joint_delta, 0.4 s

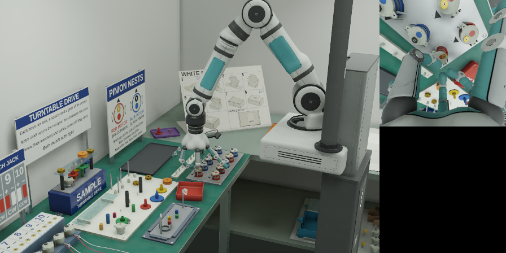R joints -19 28 127 0 25 -71, 448 135 51, 0 0 -100, 0 100 0, 16, tips 0 -16 133, 113 -37 129, 10 13 132, -10 13 132, -112 -36 130. Torso joints 671. Camera -348 1736 885, 43 -83 -35, -89 -46 0

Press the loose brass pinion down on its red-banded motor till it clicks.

R514505529499467487501t500501500i500500500m501500500r500500500l500500500
